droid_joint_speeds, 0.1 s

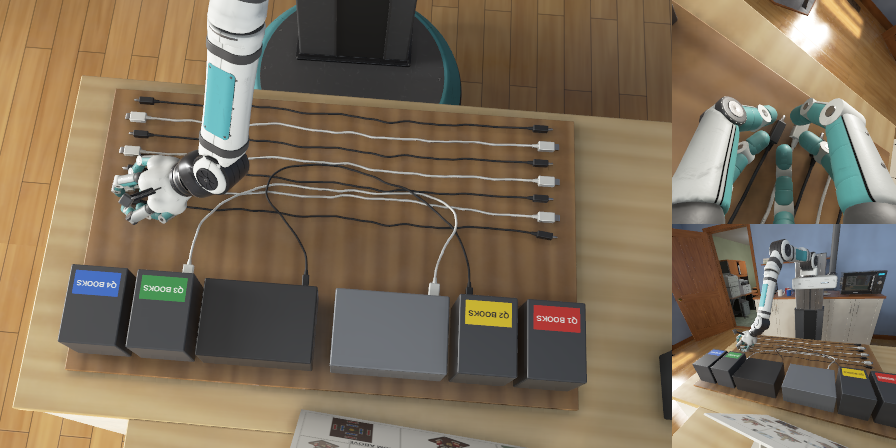R joints 19 76 77 100 -44 70, 599 -363 49, -1 -72 -70, -95 23 -23, 34, tips 0 -25 146, 23 -8 146, 14 20 146, -15 20 146, -23 -7 146. Torso joints 852. Base. Camera 1075 31 1412, -31 -2 -95, -7 100 0

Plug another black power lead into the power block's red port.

[0.02, 0.10, -0.09, -0.03, 0.01, 0.02, 0.76, 0.000, 0.000, 0.000, 0.000, 0.000, 0.000, 0.000, 0.000, 0.000, 0.000, 0.000, 0.000, 0.000, 0.000, 0.000, 0.000, 0.000, 0.000, 0.00]
